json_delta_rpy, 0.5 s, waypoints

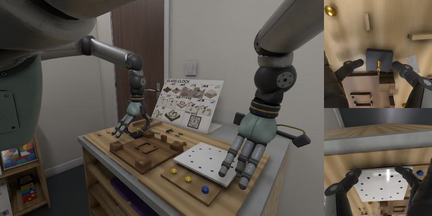R 519 -349 62, 0 14 -99, -100 0 0, 72, tips 0 -46 145, 23 103 129, 0 44 147, -23 103 129. L 492 108 34, -3 0 -100, 99 -15 -3, 59, tips 0 39 137, 23 -103 129, 0 -38 139, -23 -103 129. Base. Camera 93 -452 303, 69 69 -22, 71 -71 0

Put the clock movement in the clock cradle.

{"right": {"position": {"x": 0.1, "y": -0.1, "z": -0.1}, "thumb": {"thumb_x": 0.0, "thumb_y": 0.1, "thumb_z": 0.1}, "index": {"index_x": 0.0, "index_y": 0.4, "index_z": -0.5}, "middle": {"middle_x": 0.0, "middle_y": 0.6, "middle_z": -0.3}, "ring": {"ring_x": 0.0, "ring_y": 0.4, "ring_z": -0.5}}, "left": {"position": {"x": 1.0, "y": 0.7, "z": -13.5}, "rotation": {"roll": -0.1, "pitch": -0.4, "yaw": 0.0}, "thumb": {"thumb_x": 0.0, "thumb_y": 0.7, "thumb_z": 0.6}, "middle": {"middle_x": 0.0, "middle_y": -0.3, "middle_z": 0.0}}, "base": {"forward": -0.1, "left": 0.1, "turn_left": 0.0}}
